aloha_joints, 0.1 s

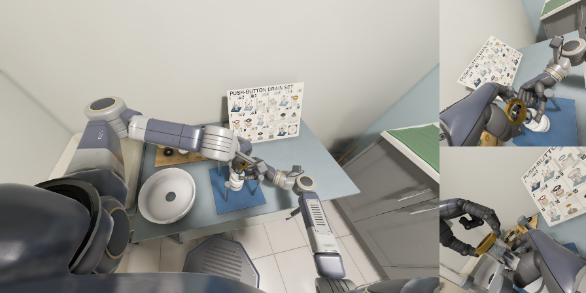R joints 66 16 -77 85 100 -67 -4, 406 4 138, -42 90 -14, 90 43 0, 27, tips 15 18 124, 15 75 125, 7 44 74, -10 40 66, -22 39 59. L joints 28 85 -90 121 50 -81 73, 402 12 212, 0 0 -100, -93 38 0, 45, tips 15 -17 124, 24 -78 125, 6 -76 125, -10 -42 56, -22 -42 51. Torso joints 630. Base. Head 13 52. Camera 107 17 664, 60 14 -79, 23 -97 0
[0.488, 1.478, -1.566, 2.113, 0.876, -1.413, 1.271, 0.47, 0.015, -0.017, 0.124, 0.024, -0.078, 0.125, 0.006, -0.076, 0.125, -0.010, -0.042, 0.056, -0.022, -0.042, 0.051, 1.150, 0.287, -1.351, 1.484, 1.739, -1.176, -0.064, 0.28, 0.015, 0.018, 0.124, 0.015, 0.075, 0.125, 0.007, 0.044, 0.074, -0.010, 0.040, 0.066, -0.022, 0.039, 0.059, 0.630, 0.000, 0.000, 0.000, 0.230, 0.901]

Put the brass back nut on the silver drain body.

[0.490, 1.444, -1.611, 2.109, 0.822, -1.392, 1.280, 0.32, 0.017, -0.041, 0.119, 0.022, -0.066, 0.123, 0.006, -0.064, 0.122, -0.011, -0.042, 0.056, -0.021, -0.041, 0.051, 1.164, 0.277, -1.355, 1.488, 1.730, -1.176, -0.062, 0.10, 0.015, 0.029, 0.124, 0.015, 0.065, 0.125, 0.007, 0.044, 0.074, -0.010, 0.040, 0.066, -0.022, 0.039, 0.059, 0.630, 0.000, 0.000, 0.000, 0.230, 0.901]
